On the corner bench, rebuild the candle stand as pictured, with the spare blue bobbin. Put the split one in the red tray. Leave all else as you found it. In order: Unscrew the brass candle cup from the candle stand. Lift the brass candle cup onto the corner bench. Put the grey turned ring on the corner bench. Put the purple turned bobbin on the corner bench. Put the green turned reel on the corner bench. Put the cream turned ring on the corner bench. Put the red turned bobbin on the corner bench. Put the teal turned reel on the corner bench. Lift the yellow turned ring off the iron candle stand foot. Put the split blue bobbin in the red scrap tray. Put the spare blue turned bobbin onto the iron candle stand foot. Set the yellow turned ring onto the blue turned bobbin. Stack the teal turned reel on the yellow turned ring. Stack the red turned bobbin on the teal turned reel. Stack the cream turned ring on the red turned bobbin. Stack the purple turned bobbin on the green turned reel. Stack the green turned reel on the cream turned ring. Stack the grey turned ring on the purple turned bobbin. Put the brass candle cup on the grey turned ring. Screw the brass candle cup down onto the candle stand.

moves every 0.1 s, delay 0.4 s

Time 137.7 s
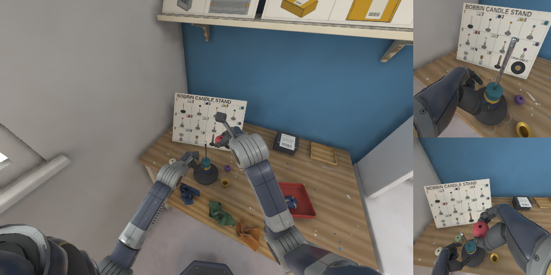C545 R510607354450577539561500579033t515522624i524570626m506571625r490543556l478542551e553628274 L488651356559577525538500408035t514488625i515419625m506457569r490460561l478460554e438638250

R496508502 L466470497500501500500l500500502e477496512
R499502499 L469472498r500500501
Rt501508498i499496499m500497499 L476478498r500500501l501500501
L484485498l501500501
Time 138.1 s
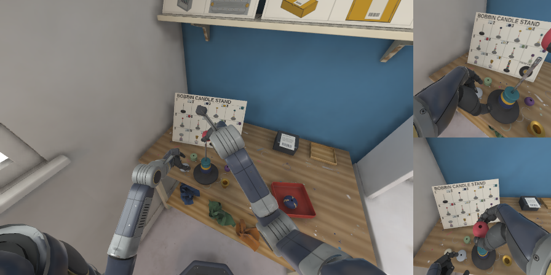C545 R501610360449577539561500579033t515522624i524570626m506571625r490543556l478542551e550625278 L472640354559577525538500408037t515489625i515418625m506457574r490460565l478461557e439638248

L492492499
hold
hold
hold
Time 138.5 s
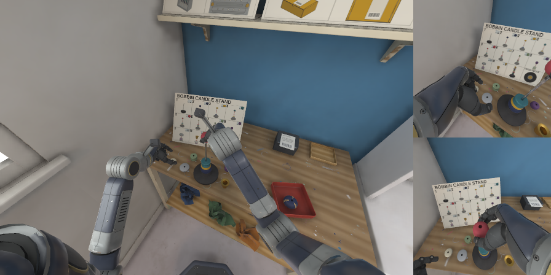C545 R500610360449577540561500579034t515522624i524570626m506571625r490543556l478542551e550626278 L462631354559577524538500407037t515489625i515418625m506457574r490460566l479461559e431637252

hold
hold
R502499498
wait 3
R499500499501500503500
